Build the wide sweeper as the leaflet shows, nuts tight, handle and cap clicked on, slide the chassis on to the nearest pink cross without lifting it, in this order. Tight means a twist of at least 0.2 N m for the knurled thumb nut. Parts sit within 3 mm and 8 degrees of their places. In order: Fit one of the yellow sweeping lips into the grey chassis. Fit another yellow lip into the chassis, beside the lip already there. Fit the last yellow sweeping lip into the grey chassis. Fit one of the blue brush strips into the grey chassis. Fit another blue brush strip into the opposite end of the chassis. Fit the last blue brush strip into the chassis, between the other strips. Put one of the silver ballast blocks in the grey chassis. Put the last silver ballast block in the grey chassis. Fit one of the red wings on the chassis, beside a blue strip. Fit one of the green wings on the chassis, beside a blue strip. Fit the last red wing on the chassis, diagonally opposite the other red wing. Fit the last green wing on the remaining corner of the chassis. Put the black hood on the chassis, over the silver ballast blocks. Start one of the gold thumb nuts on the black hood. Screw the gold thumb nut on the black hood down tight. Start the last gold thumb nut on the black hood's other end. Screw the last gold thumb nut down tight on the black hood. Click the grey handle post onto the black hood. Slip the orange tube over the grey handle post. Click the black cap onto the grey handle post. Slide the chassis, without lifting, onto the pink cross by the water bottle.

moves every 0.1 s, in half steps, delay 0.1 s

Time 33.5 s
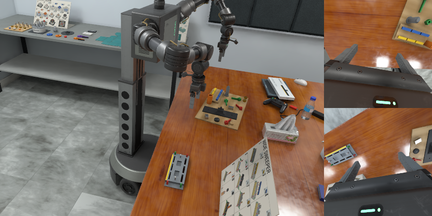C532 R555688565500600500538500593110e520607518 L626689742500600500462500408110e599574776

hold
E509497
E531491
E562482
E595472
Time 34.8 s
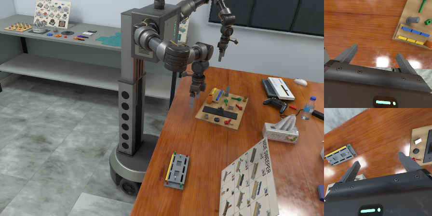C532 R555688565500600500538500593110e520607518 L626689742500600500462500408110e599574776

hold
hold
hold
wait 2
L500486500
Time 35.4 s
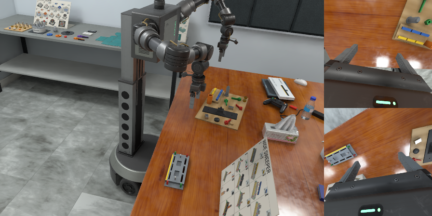C532 R555688565500600500538500593110e520607518 L626689742500600500462500408110e599574776

L500470500
L500450500
L497438501
L498444499
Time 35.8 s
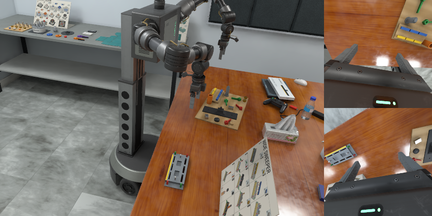C532 R555688565500600500538500593110e520607518 L626683743500600500462500408110e597571777

L500460500
L500480500
hold
hold
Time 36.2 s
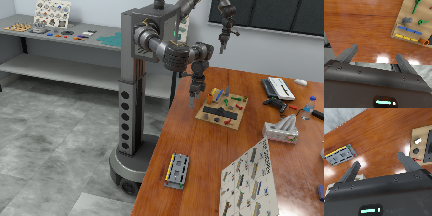C532 R555688565500600500538500593110e520607518 L625674742500600500462500408110e592565778

hold
B500500501
B500500507
B500500518
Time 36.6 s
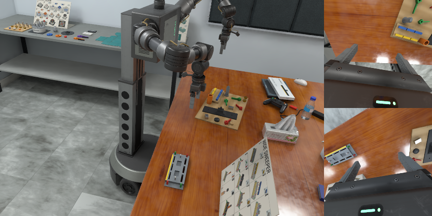C532 R555688565500600500537500593110e521607518 L625674743500600500462500407110e592565779

L501500503 B500500533
R502498504 B500500545
B500500556
L499500504 B500500564
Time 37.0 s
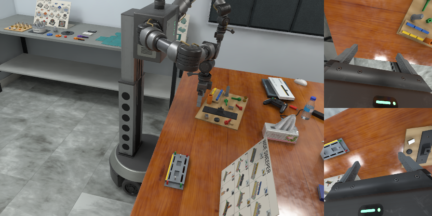C532 R566688573500600500528500596110e533607522 L617674757500600500472500404110e583565787

L497500503 B500500570
R500500500 B500500574
B500500575
B500500574
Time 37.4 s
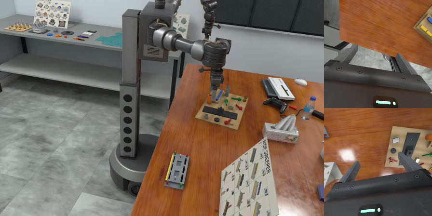C532 R587688595500600500504500600110e571607539 L592674786500600500496500400110e549565808

B500500571
B500500566
B500500557
B500500548
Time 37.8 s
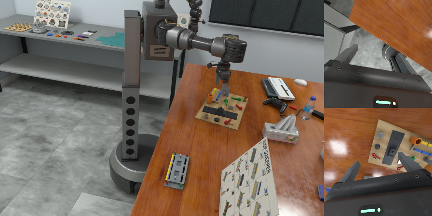C532 R600688616500600500484500599110e595607558 L567674805500600500516500401110e520565817

B500500536
R499500498 L503500497 B500500521
R498500496 B500500509
L503498497
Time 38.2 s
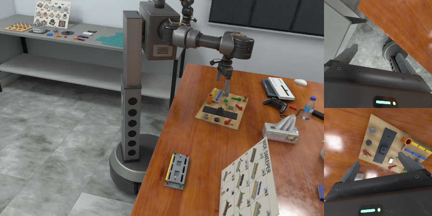C532 R604688625500600500477500597110e603607566 L557674810500600500523500403110e510565819

hold
R499500498
hold
hold
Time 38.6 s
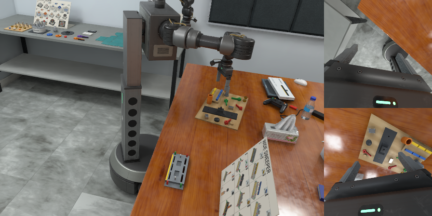C532 R604688624500600500477500597110e603607566 L557674810500600500523500403110e510565819

hold
hold
E499500
E488500
E468500
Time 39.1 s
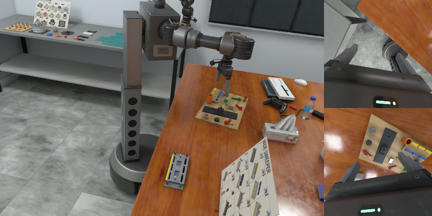C532 R604688624500600500477500597110e603607566 L557674810500600500523500403110e510565819

E441500
E413500
E386500
E364500
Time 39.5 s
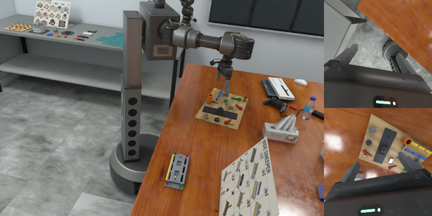C532 R604688624500600500477500597110e603607566 L557674810500600500523500403110e510565819

E346500
E334500
E328500
E329500
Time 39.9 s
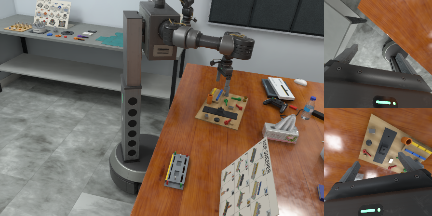C532 R604688624500600500477500597110e603607566 L557674810500600500523500403110e510565819

E336500
E348500
E366500
E388500
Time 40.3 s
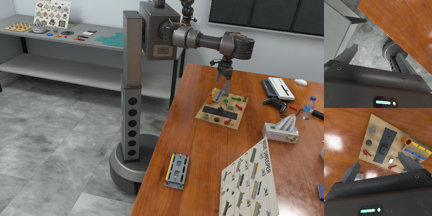C532 R604688624500600500477500597110e603607566 L557674810500600500523500403110e510565819

E416500
E447500
hold
hold
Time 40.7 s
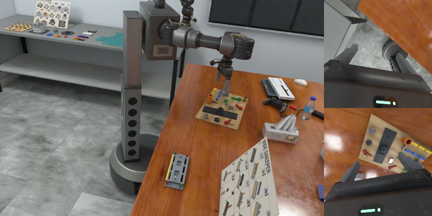C532 R604688624500600500477500597110e603607566 L557674810500600500523500403110e510565819

hold
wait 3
R500500500500500500495
R502500507500496500500
R502500516500488500484e509488514
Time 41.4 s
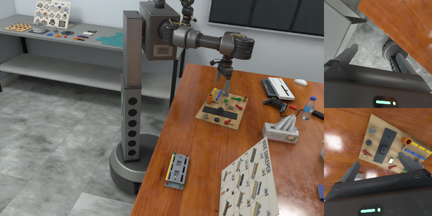C532 R604688624500600500477500597110e603607566 L557674810500600500523500403110e510565819

R504500528500480500500e514478535
R505500541500474500484e520472543
R507500548500468500500e521470550
R509500552500464500486e520470560
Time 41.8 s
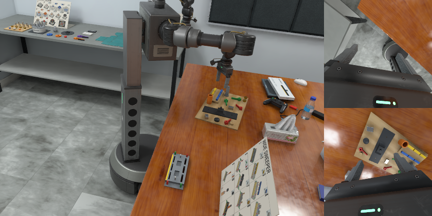C532 R605688631500600500461500592080e607601575 L557674810500600500523500403110e510565819

R509502552500464500500e517468563
R510500556500466500482e516468567
R512504572501470499500e517464582
R514508587501476499483e517478593
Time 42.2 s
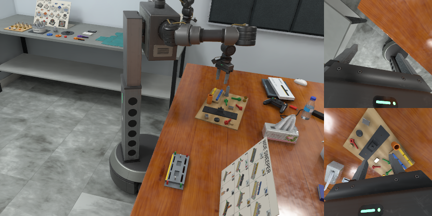C532 R607688643500600500438500579049e611594591 L557674810500600500523500403110e510565819

R516510597500482500500e514496601
R516514600500488500495
R516518600500488500500
R514520599501484499500
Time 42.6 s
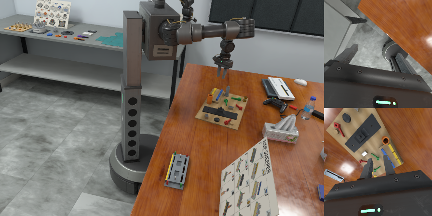C532 R610691664500600500429500570030e613595613 L557674810500600500523500403110e510565819

R514522599501480499500
R516524597501480499500e489518597
R516528600500476500500e483520600
R516528597501472499500e477524597
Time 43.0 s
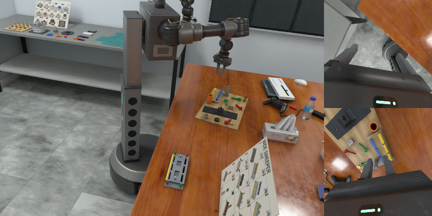C532 R614696686500600500419500559030e611600635 L557674809500600500523500403110e510565819

R514528590501472499500e473520590
R512528577501476499500
R510528551501484499500
R505526524501492499500
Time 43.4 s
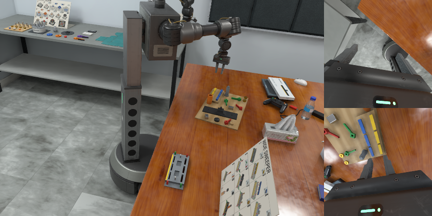C532 R616702704500600500410500543030e605605652 L557674810500600500523500403110e510565819

R502516507
hold
R501500499500500500500
hold
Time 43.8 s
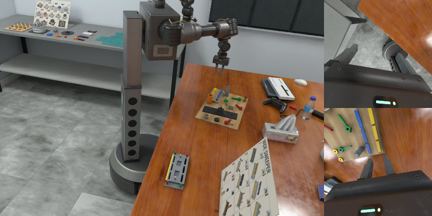C532 R617705706500600500409500541030e605607653 L557674810500600500523500403110e510565819

hold
hold
R500508497e500506500 L500508500e500508500
R500522497e500520500 L500522500e500522500
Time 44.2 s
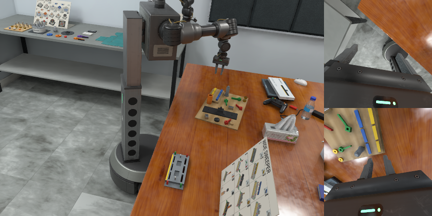C532 R617705706500600500409500541030e605607653 L557674810500600500523500403110e510565819

R500536500e500538500 L500536500e500536500
R499548501e499548501 L500548500e501546501
R500554500e499552501 L500554500e504550501
R500550500e499550501 L500550500e501548501
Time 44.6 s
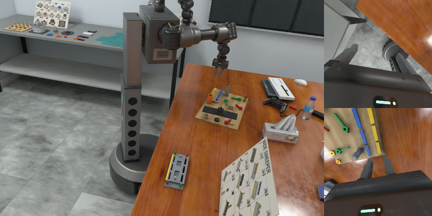C532 R617714706500600500409500541030e605617653 L557683810500600500523500403110e510575819

R500544500e500546500 L500544500e500544500
R499542499e500544500 L500542497e500544500
R499544499e500544500 L499542499e500544500
R500542500e500542500 L500542500e500542500
